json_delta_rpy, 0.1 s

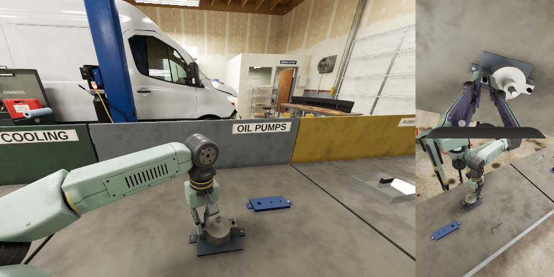R 552 -53 73, 0 0 -100, 22 -98 0, 15. Base. Camera 247 -16 465, 92 -16 -35, -17 -98 0

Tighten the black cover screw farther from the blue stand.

{"arm": {"position": {"x": 0.3, "y": -0.6, "z": -0.1}, "rotation": {"roll": 0.0, "pitch": 0.0, "yaw": 12.7}}}
